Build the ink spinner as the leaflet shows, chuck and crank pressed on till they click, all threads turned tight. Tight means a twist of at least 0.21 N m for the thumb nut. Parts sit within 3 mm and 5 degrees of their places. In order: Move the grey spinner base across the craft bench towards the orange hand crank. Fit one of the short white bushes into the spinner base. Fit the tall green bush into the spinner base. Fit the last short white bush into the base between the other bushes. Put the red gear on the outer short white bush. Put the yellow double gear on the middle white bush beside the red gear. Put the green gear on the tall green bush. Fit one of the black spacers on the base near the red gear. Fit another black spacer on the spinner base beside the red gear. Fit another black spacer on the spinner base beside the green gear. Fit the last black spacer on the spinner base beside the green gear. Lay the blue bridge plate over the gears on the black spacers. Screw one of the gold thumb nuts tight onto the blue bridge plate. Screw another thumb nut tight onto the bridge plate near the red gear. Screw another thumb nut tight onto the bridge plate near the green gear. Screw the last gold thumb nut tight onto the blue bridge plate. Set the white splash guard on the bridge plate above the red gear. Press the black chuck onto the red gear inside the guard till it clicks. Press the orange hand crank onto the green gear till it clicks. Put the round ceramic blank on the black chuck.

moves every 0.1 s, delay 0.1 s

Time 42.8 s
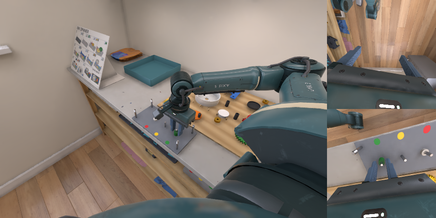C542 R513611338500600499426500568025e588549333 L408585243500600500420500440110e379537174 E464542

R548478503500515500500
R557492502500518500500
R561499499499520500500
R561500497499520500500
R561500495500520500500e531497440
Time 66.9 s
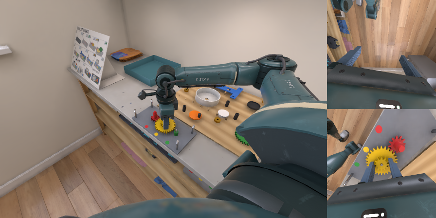C542 R502613348500600499486501599039e576550340 L408585243500600500420500440110e379537174 E464542

R500501500500499500510
R500501500500499500508
hold
hold
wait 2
R503487499
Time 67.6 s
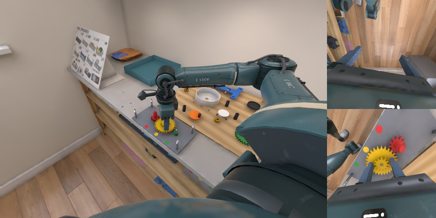C542 R502613348500600499485501599047e576550340 L408585243500600500420500440110e379537174 E464542

R509475498
R526471496
R544477493500501500481
R556486492
R559495491
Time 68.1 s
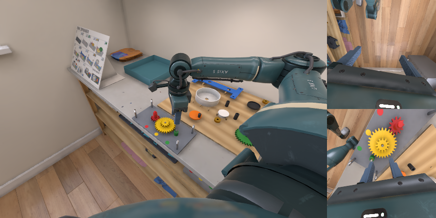C542 R518602346499600500486500599033e592546330 L408585243500600500420500440110e379537174 E464542

R560499490
R560500490
R560500490e539496445
R560500490e532498442
R560500490e526499441
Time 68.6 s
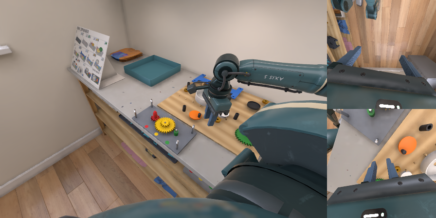C542 R546601341499600500486500599028e610543309 L408585243500600500420500440110e379537175 E464542

R560500490500500499500
R560501491
R558501491
R547503493
R534506494e502500473
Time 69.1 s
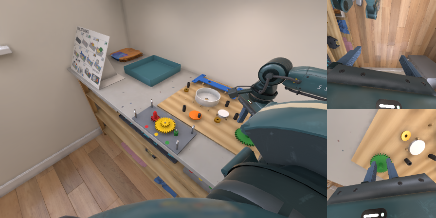C542 R576602337499600500486500599028e621542279 L408585243500600500420500440110e379537175 E464542

R518505497
R506502500
R500500501
hold
hold
